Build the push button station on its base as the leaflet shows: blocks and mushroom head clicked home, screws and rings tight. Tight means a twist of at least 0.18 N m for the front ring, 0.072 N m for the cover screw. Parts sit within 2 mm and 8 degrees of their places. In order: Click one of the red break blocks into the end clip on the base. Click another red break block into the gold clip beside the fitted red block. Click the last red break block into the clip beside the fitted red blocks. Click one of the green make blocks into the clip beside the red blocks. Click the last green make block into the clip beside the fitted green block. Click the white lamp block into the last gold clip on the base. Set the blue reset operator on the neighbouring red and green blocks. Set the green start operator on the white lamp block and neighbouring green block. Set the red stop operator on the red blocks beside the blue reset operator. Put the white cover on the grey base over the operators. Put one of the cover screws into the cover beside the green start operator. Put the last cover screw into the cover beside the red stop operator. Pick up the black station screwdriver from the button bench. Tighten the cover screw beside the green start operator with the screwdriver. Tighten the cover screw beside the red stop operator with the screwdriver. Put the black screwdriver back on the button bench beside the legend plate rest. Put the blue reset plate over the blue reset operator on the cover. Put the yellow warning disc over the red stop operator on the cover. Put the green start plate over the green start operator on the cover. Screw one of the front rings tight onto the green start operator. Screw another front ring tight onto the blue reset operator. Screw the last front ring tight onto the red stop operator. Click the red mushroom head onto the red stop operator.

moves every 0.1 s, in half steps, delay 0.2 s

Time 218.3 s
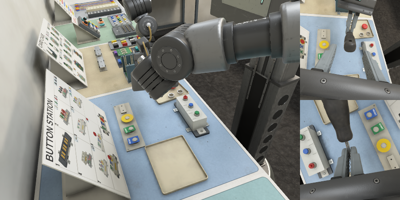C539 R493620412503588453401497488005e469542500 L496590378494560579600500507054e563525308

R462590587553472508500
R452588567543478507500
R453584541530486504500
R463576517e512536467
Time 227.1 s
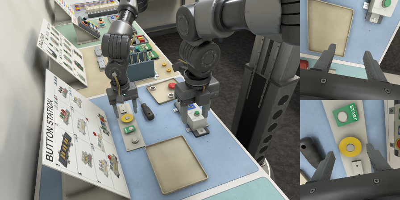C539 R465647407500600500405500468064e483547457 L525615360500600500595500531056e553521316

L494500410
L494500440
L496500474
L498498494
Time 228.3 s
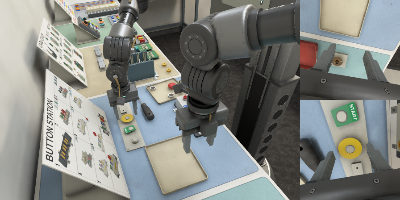C539 R465650407500600500405500468064e483548457 L524615337500600500595500531056e568520305

hold
hold
R500500502500500500481
hold
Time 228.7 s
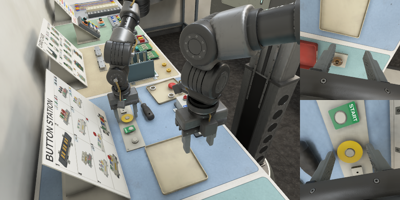C539 R465653407500600500405500468064e484551456 L524616337500600500595500531056e568520305

hold
hold
hold
hold
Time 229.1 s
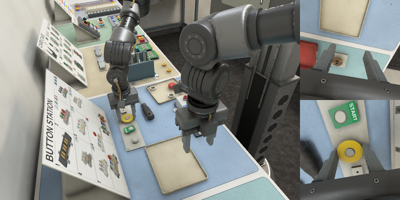C539 R465653407500600500405500468049e484551456 L524616337500600500595500531056e568520305

R500498500500500500494
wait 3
R500480500
R502456500
R510420501
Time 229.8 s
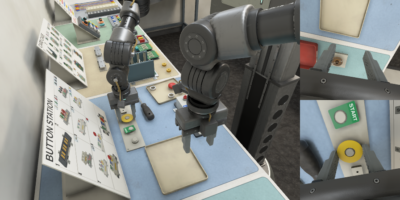C539 R465652407500600500405500468049e484550456 L524616337500600500595500531056e568520305

R528400506
R567416514e474432534
R606452519e482464527
R628482523e491488515
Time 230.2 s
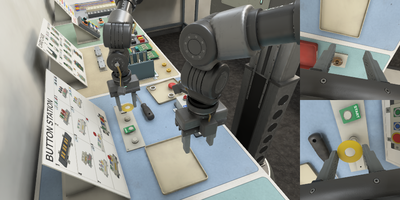C539 R469636408499600499405499468049e480540460 L524616337500600500595500531056e568520305

R634494523e498502504
R636500523e505512490
R636502523e512518475
R632500521e521500458
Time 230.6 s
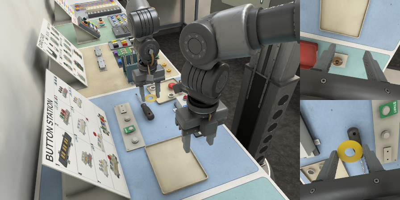C539 R495632412499600499405499468049e478535464 L524616337500600500595500531056e568520305

R628504521502500500500e530496444
R597508515e529500450
R563514512
R528510506
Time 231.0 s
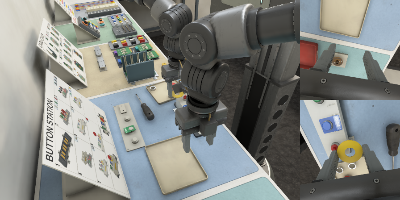C539 R520632417499600500405499468049e482536457 L524615337500600500595500531056e568520305

hold
hold
hold
hold
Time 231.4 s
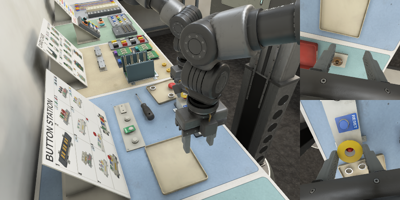C539 R526634418500600500405500468049e485538452 L524615337500600500595500531056e568520305

R500502500
R500506500
R500516502
R500524502
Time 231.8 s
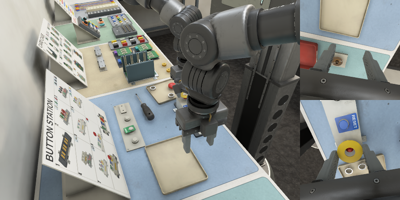C539 R526634418500600500405500468049e485538453 L524615337500600500595500531056e568520305

R500528500
R500526500
R500516500
R500506500
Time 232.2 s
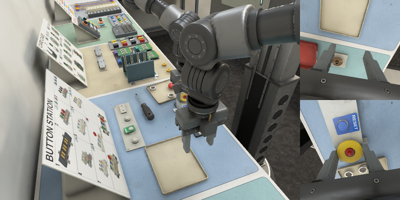C539 R526639418500600500405500468049e485542453 L524615337500600500595500531056e568520305

hold
hold
R500502500500500500515
hold
hold
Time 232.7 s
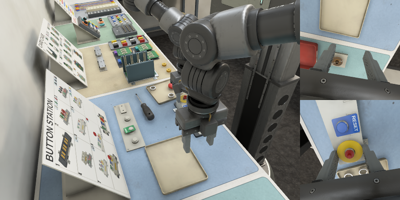C539 R526641418500600500405500468049e485544453 L524615337500600500595500531056e568520305

hold
hold
hold
R500490500
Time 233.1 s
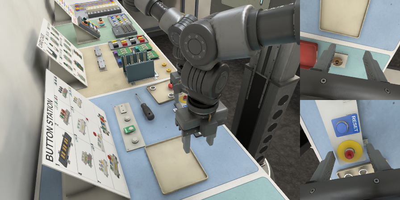C539 R526641418500600500405500468064e485544453 L524616337500600500595500531056e568520305

R500472500
R494444502
R482414503
R457402509
R427412515e466416560
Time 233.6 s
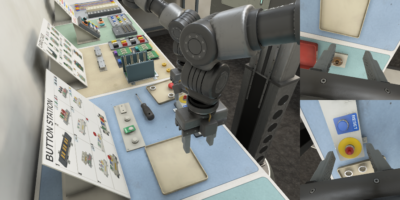C539 R525635418500600500405500468064e484540453 L524616337500600500595500531056e568520305

R399436523
R381460524
R377482524
R375494524
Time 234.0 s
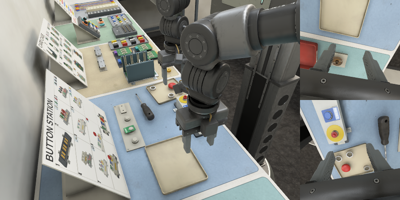C539 R512618421500600500405500468064e478524464 L524615337500600500595500531056e568520305

R377500524
R379500524e487490549
R397500521
R425498515
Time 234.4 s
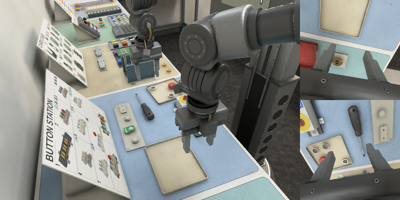C539 R487616425500600500405500468064e473521479 L524616337500600500595500531056e568520305

R458500507
R484500503
R498500500
hold
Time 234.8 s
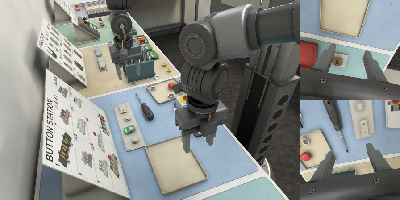C539 R470615428500600500405500468064e472520483 L524615337500600500595500531056e568520305

hold
B500500501
B496500511
B489500528
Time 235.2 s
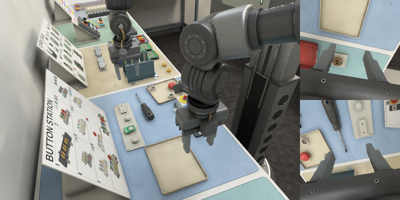C539 R470615428500600500405500468064e472520483 L524615337500600500595500531056e568520305

R504498498 L506500498 B481499546
B478499556
L512498497 B478499555
R504498500 B483499543
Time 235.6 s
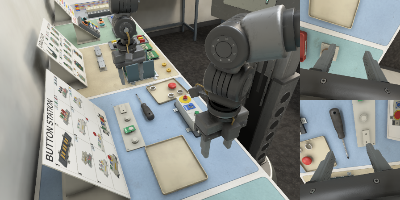C539 R476616418500600500408500460064e473520476 L539616332501600500592499540057e582520305

B490500523
L488500505
R488506505 L486500503
hold
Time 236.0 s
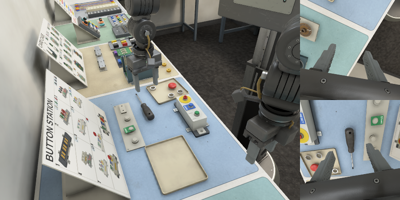C539 R489615407499600500413499450064e478520462 L560615328500600500587500549056e609520306

hold
L508500499
hold
hold
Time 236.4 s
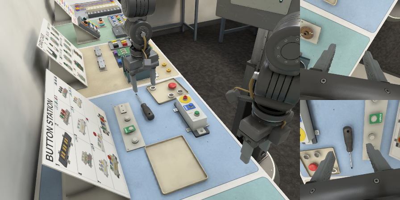C539 R487616408500600500413500451064e478520463 L557615329500600500587500549056e607520306

hold
R489510493500502500492
R481520481
R466540466500506500500
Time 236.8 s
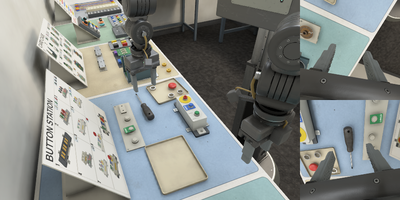C539 R487616408500600500413500451064e478520462 L558616329500600500587500549056e608520306

R451560453500508500500
R440576448500510500500
R438584448498510500500
R447588453498508500500
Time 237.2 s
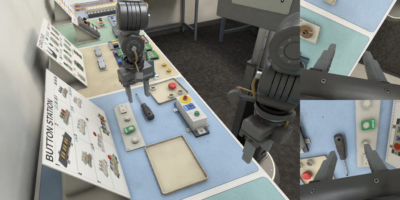C539 R479625401500600501411500455056e480527456 L558616329500600500587500549056e607520306

R459588463498506500500
R476570476
R489548489500502502500
R496524496
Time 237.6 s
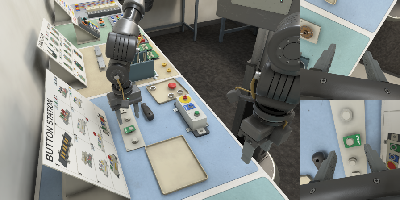C539 R469643392501600500409501459056e489542444 L558616329500600500587500549056e607520306

hold
hold
hold
hold
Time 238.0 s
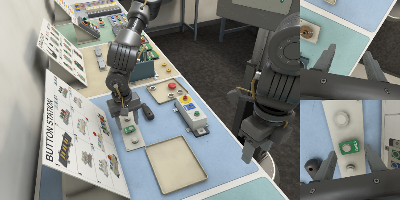C539 R468647391500600500408500460056e494549440 L558616329500600500587500549056e607520306

R500510500
R502522502
R502528502
R502524500
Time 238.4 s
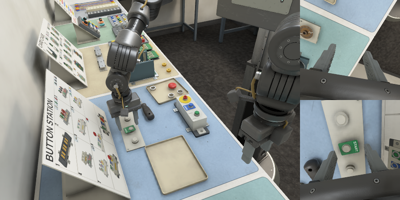C539 R468648391500600500408500460056e494549440 L558616329500600500587500549056e607520306

R502516498
R500506500
hold
R500500502498500500481
